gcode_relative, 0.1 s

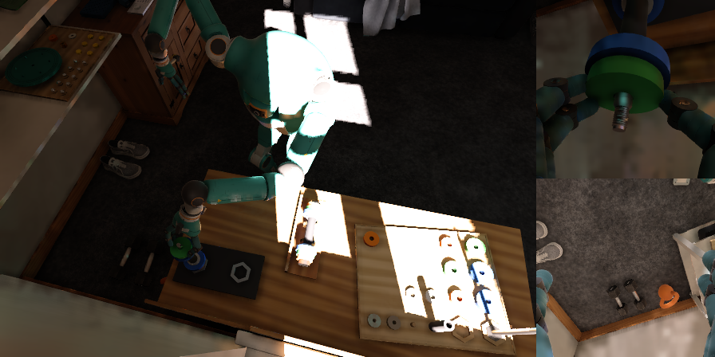R 225 -435 190, -1 -1 -100, 0 100 -1, 126, tips 0 -75 146, 12 74 147, -12 74 147. L 753 110 247, 52 -9 -85, 1 100 -9, 53, tips 0 36 145, 12 -37 147, -12 -32 146. Base. Camera 799 519 1181, -37 -30 -88, -56 83 -4

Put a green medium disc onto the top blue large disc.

T2 G91 G1 X0.3 Y0.1 Z-0.5 A0.0 B0.0 C0.0 S38.4
